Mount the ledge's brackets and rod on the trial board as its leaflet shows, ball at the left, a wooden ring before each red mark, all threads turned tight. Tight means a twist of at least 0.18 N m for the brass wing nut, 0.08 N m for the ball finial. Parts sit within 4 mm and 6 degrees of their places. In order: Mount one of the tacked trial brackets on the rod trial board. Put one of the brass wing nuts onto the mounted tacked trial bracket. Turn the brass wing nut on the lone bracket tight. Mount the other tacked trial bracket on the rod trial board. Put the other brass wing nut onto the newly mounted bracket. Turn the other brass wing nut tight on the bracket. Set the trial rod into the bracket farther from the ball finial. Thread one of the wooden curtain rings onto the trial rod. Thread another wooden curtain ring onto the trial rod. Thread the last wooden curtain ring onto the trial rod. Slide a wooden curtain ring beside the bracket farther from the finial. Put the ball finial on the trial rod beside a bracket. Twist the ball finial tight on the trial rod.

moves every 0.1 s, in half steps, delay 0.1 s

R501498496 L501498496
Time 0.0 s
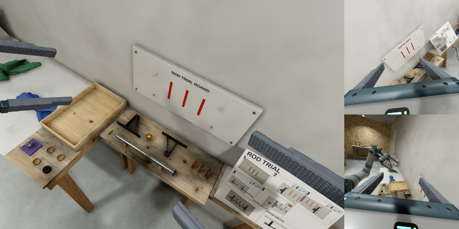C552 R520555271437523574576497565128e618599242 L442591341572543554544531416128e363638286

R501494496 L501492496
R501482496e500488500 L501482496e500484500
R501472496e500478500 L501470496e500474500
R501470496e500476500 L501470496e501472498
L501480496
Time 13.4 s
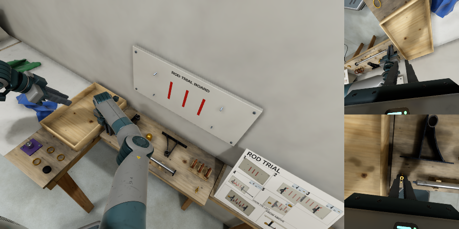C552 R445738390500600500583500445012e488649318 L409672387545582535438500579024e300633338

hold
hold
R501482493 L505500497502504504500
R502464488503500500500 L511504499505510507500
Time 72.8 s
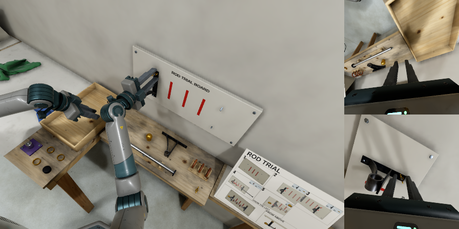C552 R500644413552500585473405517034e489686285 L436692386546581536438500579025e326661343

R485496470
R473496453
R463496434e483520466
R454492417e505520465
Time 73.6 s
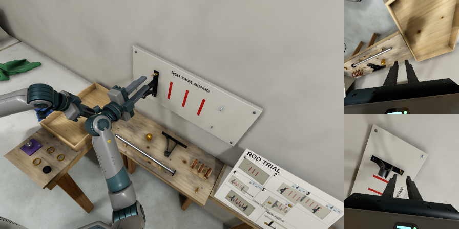C552 R490643396552501585473405517034e487691277 L436692386546581536438500579025e326660343

R473496450e510504490
hold
hold
hold
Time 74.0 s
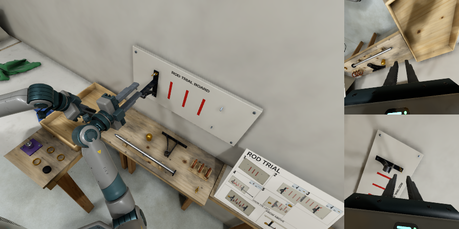C552 R484642386552500585473405517034e488693273 L435692386546581536438500579025e326660343

R501498496
hold
B500499499
B499491489
B496478472
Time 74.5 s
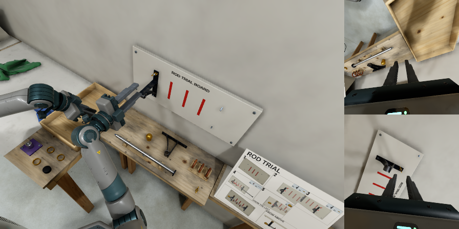C552 R484642386553500585473405517034e488693273 L436692386546581535438501579025e326660343

L509496495500500503500 B493466456
R517498488502500501500 L516494490 B491459447
B491459447
B493467457
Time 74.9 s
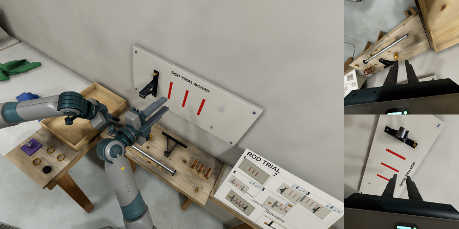C552 R518643367564501577476405520034e503693258 L470692374550582529450500586025e351661346

B496481474
hold
hold
hold
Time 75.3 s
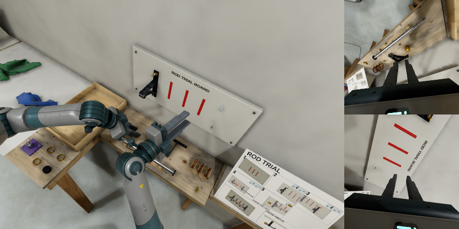C552 R531642356568500573477405521034e513693246 L484692366551582526455500589025e368660346

hold
hold
hold
hold
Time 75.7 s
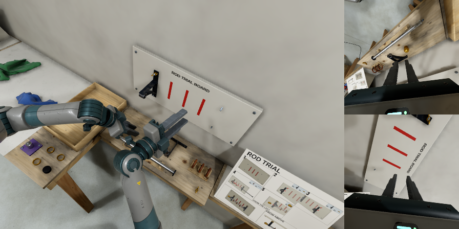C552 R531642357568500573477405522034e512693246 L484692367551582526455500589025e368660347

hold
hold
hold
hold
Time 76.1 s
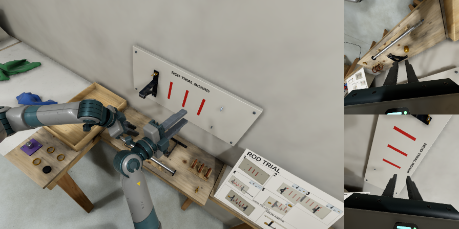C552 R530642358568500573477405522034e512693246 L483692367551582526455500589025e367660346

hold
hold
R502504494497500497500
R505512491489500494500
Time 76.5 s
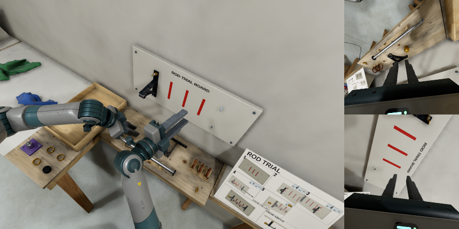C552 R531642357568500573477405522034e512693246 L483692367551582526455500589025e368660347

R511524486479498491500
R518534481470498486497
R524542476463498483500
R527550473458496482500e542502483
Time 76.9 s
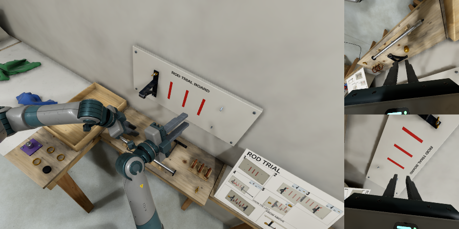C552 R532647356568505573471410533031e514694244 L483692367551582526455500589025e367660347

R525554472457496481500e545500482
R525556472455494482500
R525556472454492484500
R527556470453492485500
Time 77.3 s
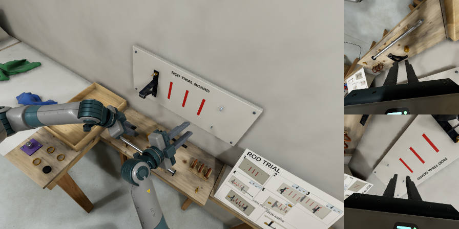C552 R536655352567516573461424552031e521694241 L483692367551582526455500589025e367660347

R527558470454490487500
R527558470453490488497e546492488 L503500497
R527560470453488491497 L511504496500496500500
R527560470452486492500 L525514497500492500500
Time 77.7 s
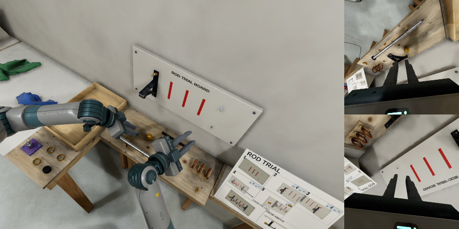C552 R541665347565529570453443567028e527694238 L483692367551582526455500589025e367660347

R528560468454486494500 L548528498499484502500
R526560467453484495500 L571540498499476502500
R526560467453484498500e546486493 L591552496500470503500
R526560467453482501500e548484495 L602558494500466503500
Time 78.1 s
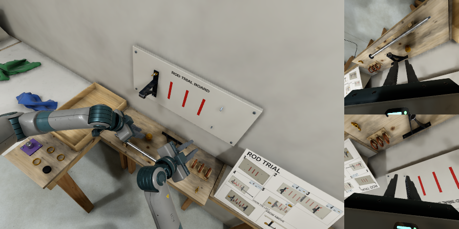C552 R545675343561545566445464575028e534692235 L491697367548582530447501585025e376665345

R525560466455482502500e548484495 L607562494502464501500
R525562466453480504500 L609562495502462501500
R525560466455480505500 L609564495503462500500
R522560466455478508500 L609562495503462500500
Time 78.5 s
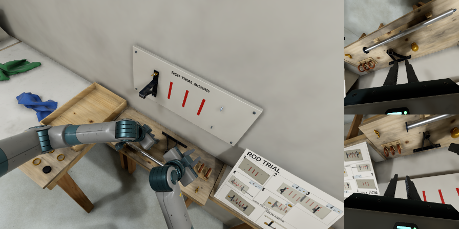C552 R549685338554561558437483576028e542690234 L508708367540583538431500572025e397676340

R522560466456478511500 L604564499503464500500
R522560463456478513500 L596564502504468498500
R520560465458478515500 L579562510503474497500
R519558464459478516500 L560560515503482497500
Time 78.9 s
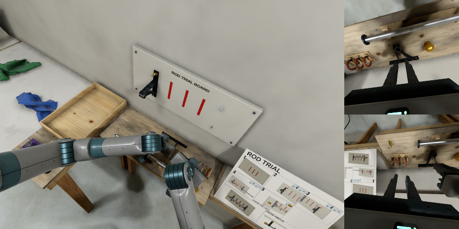C552 R553696333543577547429497570028e548688233 L525718367532583546418500558025e419682332

R518558465459478519500 L539546518
R518556465460478522500e535478505 L522534515e525496494
R518554465461480523500e533476506 L510520510e512494502
R516552464463480524500
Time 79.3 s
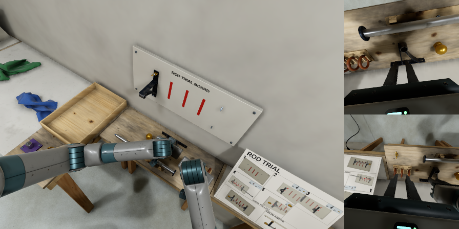C552 R556705327530590532420505560028e553685233 L532726370530582549415500553025e428683327

R516552464463480527500 L499502502500500500500
R515550466463480527500e536470513 L498498499
R515550466465482528500e544462512
R513552467469484526500e551458510
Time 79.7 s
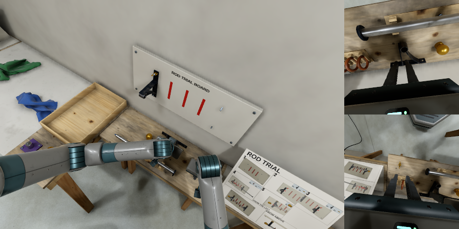C552 R559714322513598515413504550028e558681233 L532727370530582549415500553025e428682328

R511558473475488521500e543464507
R508560478482492516500e526478503
R503554487490494510500
R501542493
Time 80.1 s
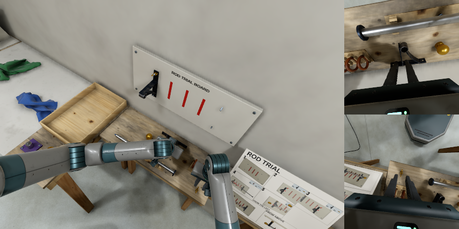C552 R561724318501600501410500544028e565676234 L533727370530582549415500553025e428682328

R498526496
hold
hold
hold
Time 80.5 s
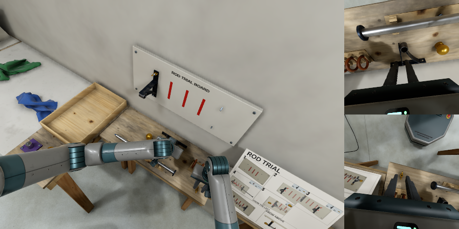C552 R561728317500600500410500543028e565676233 L532727370530582549415500553025e428682328

hold
hold
hold
R497498500 L497498500
R496498502 L496498502
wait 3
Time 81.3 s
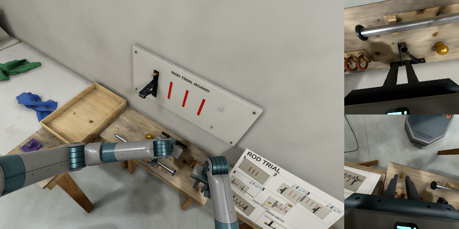C552 R561729318500600500410500543028e565676234 L532727371530582549415500553025e428682328

hold
R500500500500504500500 L498502499
R500506500500508500500 L500508500
R500518500498514499500 L502518504
R500528500498514499500 L507528511500502500500
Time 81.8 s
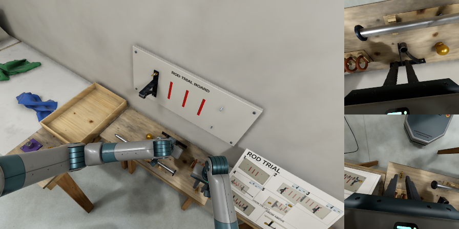C552 R561729318500600500411500545028e564676234 L532728371530582549415500553025e428682328

R499536502500512500500 L507536516
R498538499500508500500 L511536519
R498532499 L507528516
R498522499 L506518512
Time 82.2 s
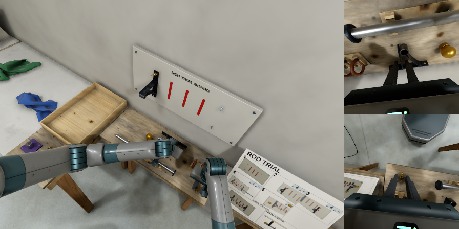C552 R561735318500600500414500551028e562678234 L534734373530582548415500553025e429682327

hold
hold
hold
R498498499500500500479 L498500499500500500475
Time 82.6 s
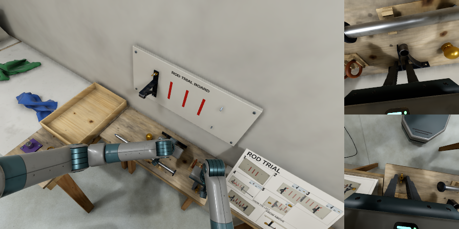C552 R561737318500600500414500551028e561679233 L535736375530582548415500553025e430682327

hold
R498498499
hold
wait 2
R497484495 L495486496
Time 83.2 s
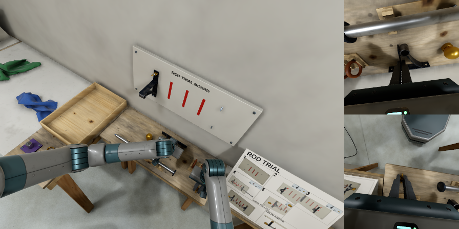C552 R561737318500600499414500551013e561679234 L535736375530582549415500553004e430682327

R493468492501498498500 L495472493501500498500
R493446492504490495500 L496448489499500494500
R493434492507482495500 L499426482498498486500
R496434499510472490500 L506416477496496476500e475502508
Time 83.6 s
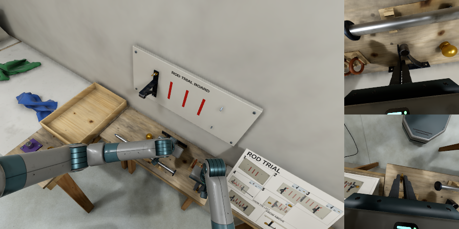C552 R560732317501600501413501549013e562678233 L534731374532582548415501553004e429682327

R501440506513464487500 L511414473492494465500
R504446514514458486500 L520414472490494458500
R505450517515456484500 L523416472489494453500
R505452517515454484500 L524416473488496452500
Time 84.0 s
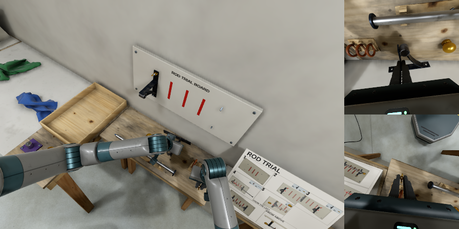C552 R561723319507599509405504531013e567676231 L537718369545577546416520550004e424683327

R505452517515454481500 L525418472486496450500
R503452518515454481500 L526414474483496451500
R506452518515456478500 L526416474480498451500e475516483
R503452518513456477500 L527416476480498451500e478512485
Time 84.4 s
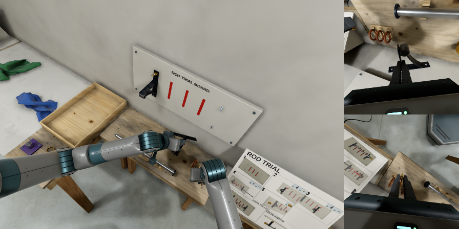C552 R562715322514597520401513506013e572672229 L541705365564566540424546545004e419687324

R506450518513456477500 L526416477479500453500e483512486
R503450518512456476500 L526414477478500454500e488510486
R505452517510456475500 L525414479476502453500
R505450517510458472500 L528412481475504454500
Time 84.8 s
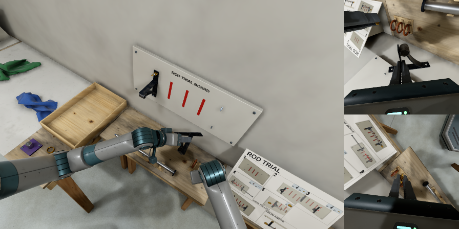C552 R563708325520593530405526483013e576668227 L546692362579552533439570537004e416689321

R505450517509458469500 L528414481475506454500
R505450517509458469500 L528414481474506456500
R503450518509458469500 L527414483473508457500
R505450517508460468500 L527412486471508456500
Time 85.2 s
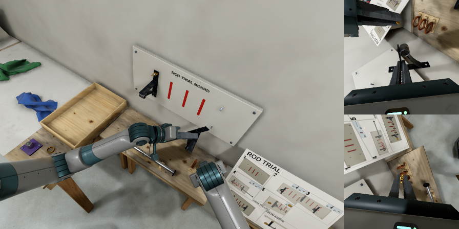C552 R564700328527587541417543464013e581663226 L551679359591535524459587527004e415690319

R505448517508462468500 L528412487470510458500
R503450515505462465500 L528412487470512458500
R503448515505464465500 L527414488470514461500
R505448517504464463500 L528422494473514466500
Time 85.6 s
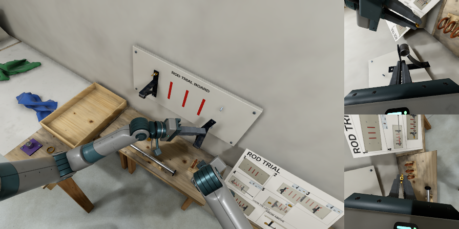C552 R565692331533580550436558449013e585658226 L556665357598516514482598513004e416690320

R502448517504464463500 L524434502478512470500
R503448518503464461500 L521452509483508479500
R503448515503466461500 L514470511490504487500
R503448515503468458500 L508482509
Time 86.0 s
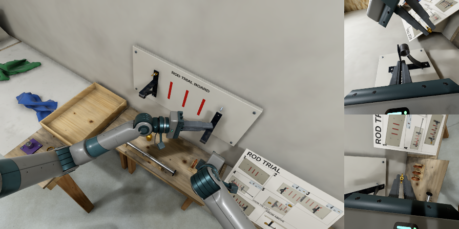C552 R566684334538572559461570440013e588653226 L560656357600502506498600501004e418687325

R503448515503470458500
R503446515501470457500
R503446515501472457500
R503448515499472456500e518462509
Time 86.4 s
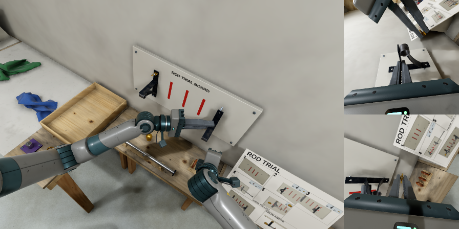C552 R567676336542562566489576436013e591648227 L561655358600501506499600500004e419685326

R503448515501474454500e517462511 Le497492513
R503448515501476454500
R502446514499476453500
R502446514499478453500
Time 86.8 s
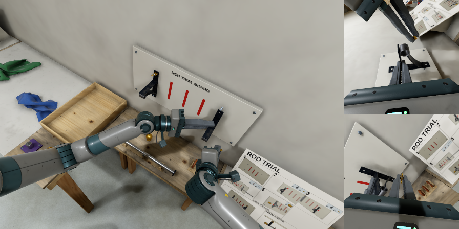C552 R568668339547550573518575436013e594642228 L561655358600501506499600500004e419685327

R502446514498478452500
R502446514498480452500
R502446514498482452500
R502446514498484452500
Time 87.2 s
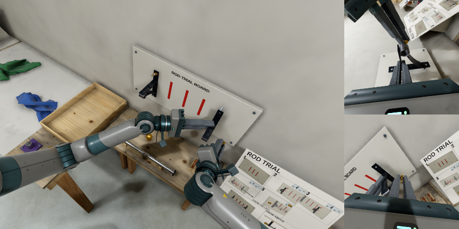C552 R569660342549539578545566439013e595637229 L561655358600501506499600500004e419685327

R502446514496486451500
R502446514496486451500
R502446514496488451500
R500446513497488449500
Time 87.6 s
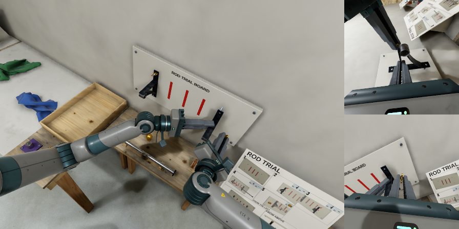C552 R569651344552526581565549443013e597632232 L561655358600501506499600500004e419685327

R500446513497490449500
R501446511496492448500
R501446511496494448500e502464520
R501448511496496451500e502464520
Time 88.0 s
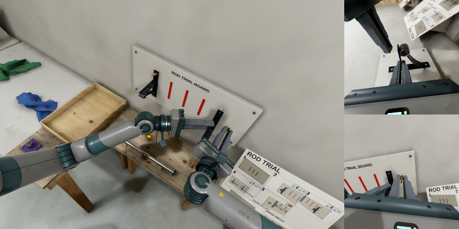C552 R570643346553513584580527446013e598627234 L561655358600501506499600500004e419685327

R498450512496496453500e503462518
R498458509497496462500
R498468506497498472500
R499480502498498483500
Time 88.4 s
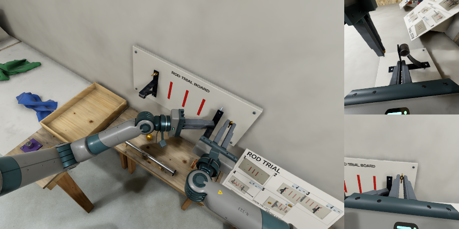C552 R570636348553502585585505447013e598621236 L561655358600501506499600500004e419685327

hold
hold
hold
hold
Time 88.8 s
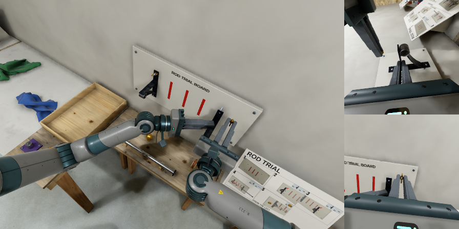C552 R571634349552500585585500448013e598619237 L561655358600501506499600500004e419685327

L496494499500502497500
hold
L495494503501504496500
R496498499 L498496506
R495502503 L501496508
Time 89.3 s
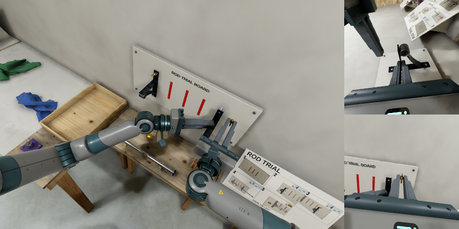C552 R571634349552500585585500448013e598619237 L561654358600500505500600500004e418684328

R490508510 L504496511
R482516519 L506494512
R473522530 L507496513
R467530538498502499500 L507496513
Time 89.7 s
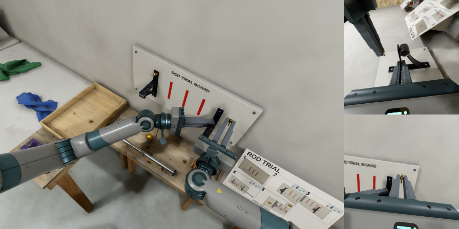C552 R570636350552500585585500448013e597620238 L562654360600499504501600500004e418682331

R465532544 L507496516
R469530545 L507496516
R476526542 L507496516
R489518540499500502500 L507496511
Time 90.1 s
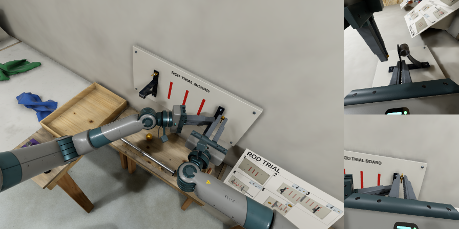C552 R565641357553500585585499447013e593625246 L563655363600499504501600500004e419680333

R495512535 L505496507
R502504527
R501500518
R502498510
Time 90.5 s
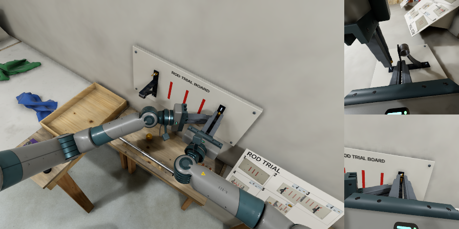C552 R564644363553501585585500447013e590626251 L564655365600499504501600500004e420679334

R502498504
hold
hold
hold
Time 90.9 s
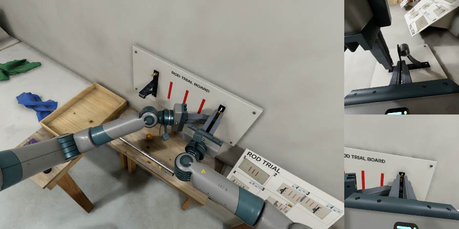C552 R564644365553501585585500447013e589626251 L564655365600499504501600500004e420679334

hold
R500500500
R503500503500498500500
R503500505
R507500508
R507498511
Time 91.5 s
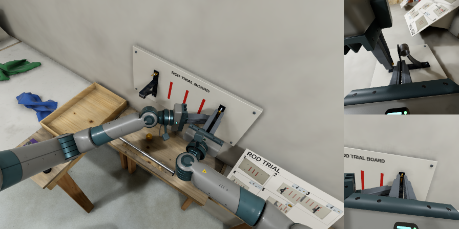C552 R565644366552501585585500448013e590626251 L564655365600499504501600500004e420679334

R507498513
R507498516e498490509
R507498516
R509498515502500504500
